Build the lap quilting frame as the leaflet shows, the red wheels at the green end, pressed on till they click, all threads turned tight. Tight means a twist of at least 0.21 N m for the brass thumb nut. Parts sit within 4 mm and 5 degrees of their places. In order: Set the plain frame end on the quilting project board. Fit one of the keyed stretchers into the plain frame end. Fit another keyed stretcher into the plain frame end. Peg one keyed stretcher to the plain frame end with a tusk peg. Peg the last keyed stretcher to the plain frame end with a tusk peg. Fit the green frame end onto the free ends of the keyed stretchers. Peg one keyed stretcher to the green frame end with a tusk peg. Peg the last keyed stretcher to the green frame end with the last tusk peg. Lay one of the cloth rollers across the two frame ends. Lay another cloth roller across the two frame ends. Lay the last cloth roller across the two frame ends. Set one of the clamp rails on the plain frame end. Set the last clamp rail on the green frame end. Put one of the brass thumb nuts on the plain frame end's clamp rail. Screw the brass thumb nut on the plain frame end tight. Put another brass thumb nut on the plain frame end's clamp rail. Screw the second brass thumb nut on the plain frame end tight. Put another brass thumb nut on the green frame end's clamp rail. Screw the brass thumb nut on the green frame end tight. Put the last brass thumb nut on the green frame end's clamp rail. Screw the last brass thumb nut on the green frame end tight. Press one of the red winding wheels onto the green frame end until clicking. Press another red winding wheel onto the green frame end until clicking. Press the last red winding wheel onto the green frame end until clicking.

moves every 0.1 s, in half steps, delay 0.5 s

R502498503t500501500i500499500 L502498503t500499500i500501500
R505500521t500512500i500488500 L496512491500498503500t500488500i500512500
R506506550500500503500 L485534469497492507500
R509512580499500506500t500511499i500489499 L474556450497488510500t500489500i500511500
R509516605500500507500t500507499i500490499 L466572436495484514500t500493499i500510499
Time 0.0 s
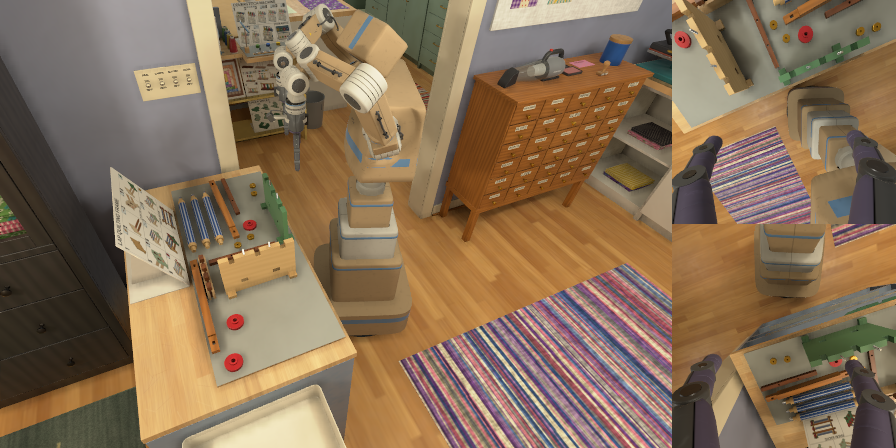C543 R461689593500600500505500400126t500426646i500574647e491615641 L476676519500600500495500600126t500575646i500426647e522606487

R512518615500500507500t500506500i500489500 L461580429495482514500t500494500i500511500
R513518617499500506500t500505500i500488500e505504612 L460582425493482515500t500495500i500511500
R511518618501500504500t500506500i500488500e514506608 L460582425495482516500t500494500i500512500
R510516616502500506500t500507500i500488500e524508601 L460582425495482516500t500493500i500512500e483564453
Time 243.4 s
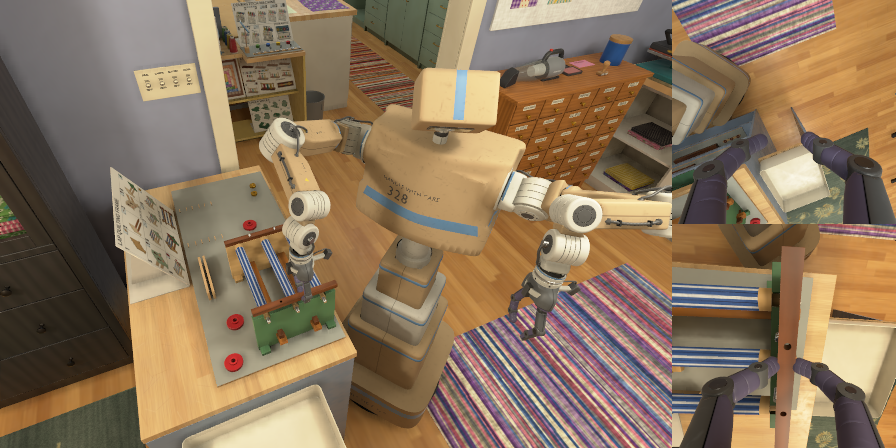C543 R484725419499600497543498410011t500488645i500516645e471635471 L614699378491599486511487402035t500526646i500475647e672626398

R500500503e505496496
R500504503
R500504503
R500506503
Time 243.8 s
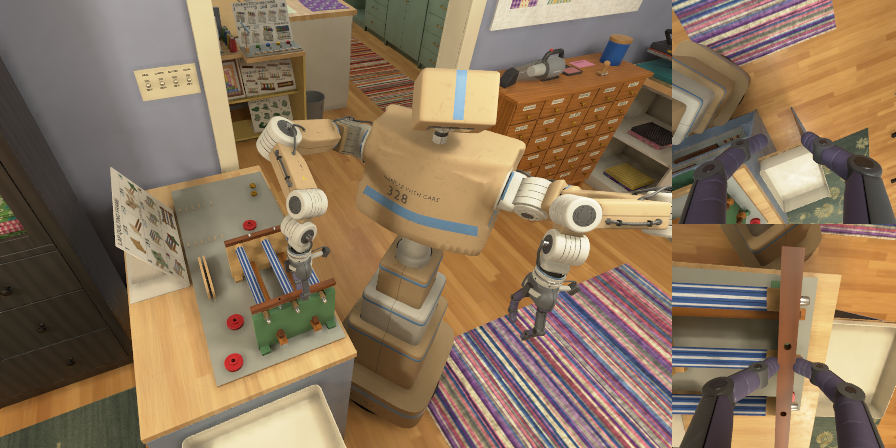C543 R483726421499600498543498410011t500488645i500516645e469635472 L614699378491599486511487402035t500526646i500475647e672626398

R500506503
R498506504
R498506504
R501508504
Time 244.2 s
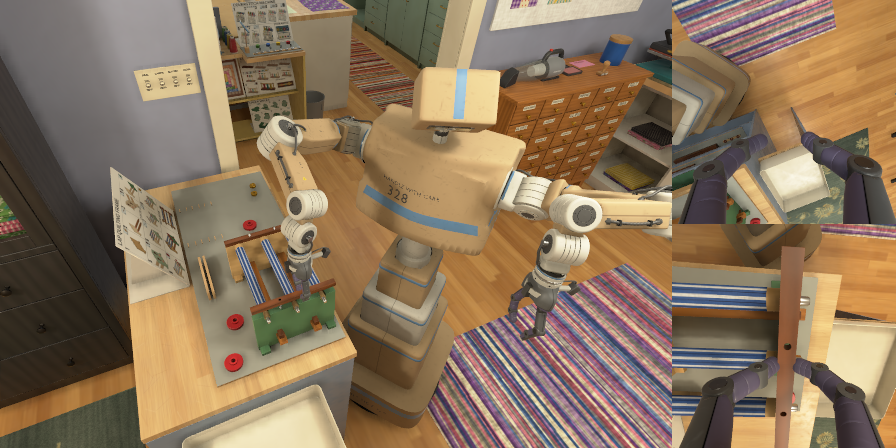C543 R483726421499600498543498410011t500488645i500516645e470634471 L614699378491599486511487402035t500526646i500475647e672626398

R501508504
R500508503
R500508503
R500508503
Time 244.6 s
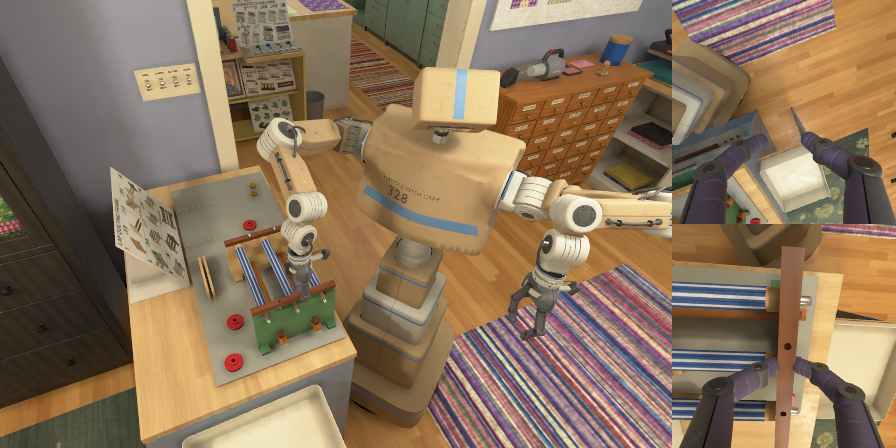C543 R483728421499600498543498410011t500488645i500516645e470635471 L614699378491599486511487402035t500526646i500475647e672626398

R500508503
R500508503
hold
hold
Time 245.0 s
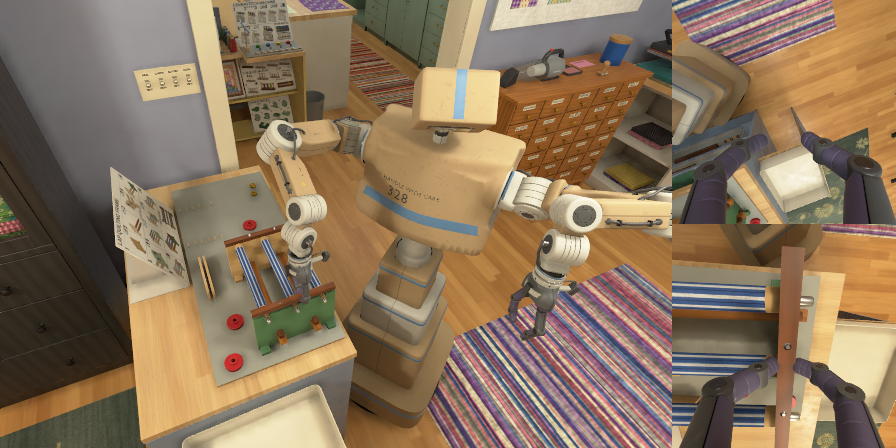C543 R483731421499600498543498410011t500488645i500516645e469637471 L614699378491599486511487402035t500526646i500475647e672626398

Rt500520490i500468482
Rt500507497i500488495
Rt500499500i500501500
Rt500497500i500503500
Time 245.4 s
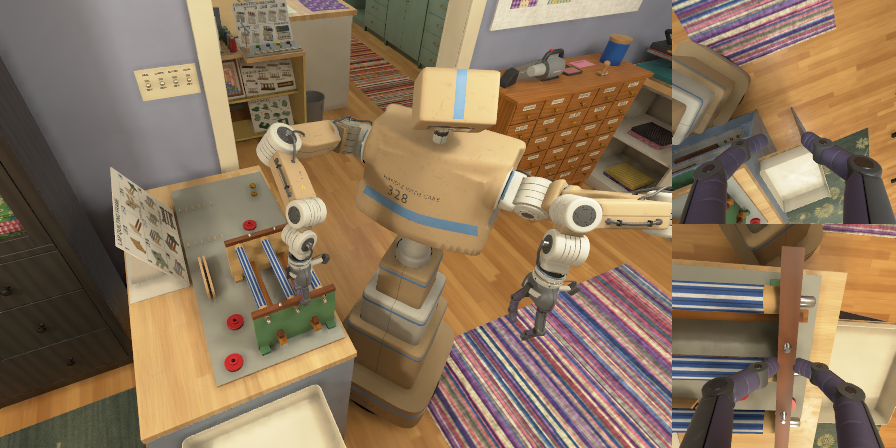C543 R483732421499600498543498410012t500488645i500516645e469638470 L614699378491599486511487402035t500526646i500475647e672626398

Rt500495500i500504500
Rt500484500i500513500
Rt500485501i500513501
Rt500490501i500508501
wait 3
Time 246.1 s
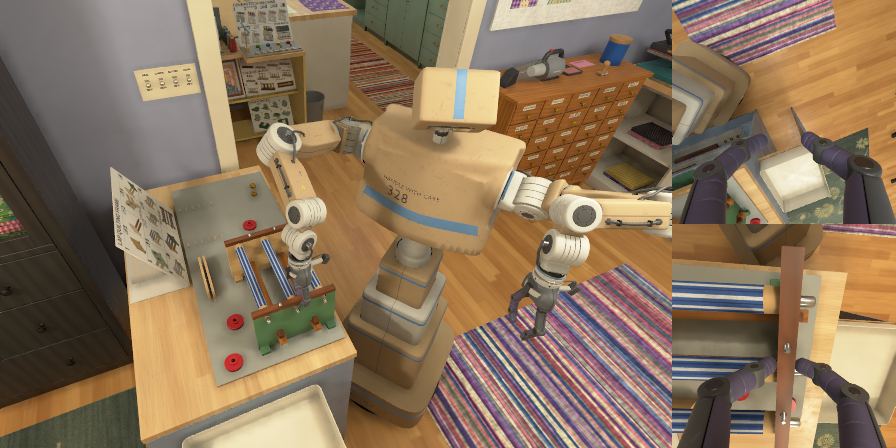C543 R483732421499600498543498410020t500483645i500519646e469638470 L614699378491599486511487402035t500526646i500475647e672626398

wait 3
R500492503
R501474504
R499454506500498500500
R490442510500486500500
R479440515500472500500
R464448521500456500500
